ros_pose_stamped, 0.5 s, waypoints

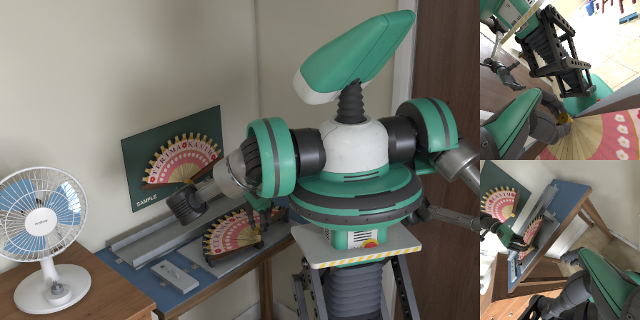R 181 -85 108, -17 96 -23, 85 2 -53, 96, tips 15 -12 123, 21 106 124, 4 106 125, -13 107 122, -28 104 102. L 343 172 74, -1 1 -100, 84 55 0, 16, tips 19 -30 124, 24 -63 125, 6 -59 125, -10 -43 56, -22 -42 51. Base. Camera -1118 473 1015, 89 -16 -42, -20 -98 -6
right_pose: {position: {x: 0.1807, y: -0.0847, z: 0.1077}, orientation: {x: -0.654, y: -0.434, z: -0.249, w: 0.567}}
right_gripper: {position: 0.0960}
right_thumb: {thumb_x: 0.0149, thumb_y: -0.0121, thumb_z: 0.1231}
right_index: {index_x: 0.0211, index_y: 0.1057, index_z: 0.1242}
right_middle: {middle_x: 0.0039, middle_y: 0.1064, middle_z: 0.1253}
right_ring: {ring_x: -0.0125, ring_y: 0.1067, ring_z: 0.1216}
right_little: {little_x: -0.0282, little_y: 0.1044, little_z: 0.1022}
left_pose: {position: {x: 0.3430, y: 0.1725, z: 0.0739}, orientation: {x: -0.476, y: -0.879, z: -0.001, w: 0.004}}
left_gripper: {position: 0.0163}
left_thumb: {thumb_x: 0.0190, thumb_y: -0.0296, thumb_z: 0.1240}
left_index: {index_x: 0.0240, index_y: -0.0630, index_z: 0.1253}
left_middle: {middle_x: 0.0058, middle_y: -0.0587, middle_z: 0.1250}
left_ring: {ring_x: -0.0098, ring_y: -0.0427, ring_z: 0.0558}
left_little: {little_x: -0.0221, little_y: -0.0420, little_z: 0.0506}
base: {forward: 0.0000, left: 0.0000, turn_left: 0.000}

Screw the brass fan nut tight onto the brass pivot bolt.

right_pose: {position: {x: 0.1806, y: -0.0845, z: 0.1078}, orientation: {x: -0.654, y: -0.435, z: -0.249, w: 0.567}}
right_index: {index_x: 0.0211, index_y: 0.1056, index_z: 0.1242}
right_ring: {ring_x: -0.0126, ring_y: 0.1067, ring_z: 0.1216}
left_pose: {position: {x: 0.3425, y: 0.1728, z: 0.0743}, orientation: {x: -0.478, y: -0.878, z: -0.001, w: 0.004}}
left_gripper: {position: 0.0206}
left_thumb: {thumb_x: 0.0194, thumb_y: -0.0267, thumb_z: 0.1242}
left_index: {index_x: 0.0240, index_y: -0.0642, index_z: 0.1254}
left_middle: {middle_x: 0.0056, middle_y: -0.0613, middle_z: 0.1250}
left_ring: {ring_x: -0.0099, ring_y: -0.0428, ring_z: 0.0557}
left_little: {little_x: -0.0216, little_y: -0.0417, little_z: 0.0508}
base: {forward: -0.0001, left: 0.0000, turn_left: 0.000}
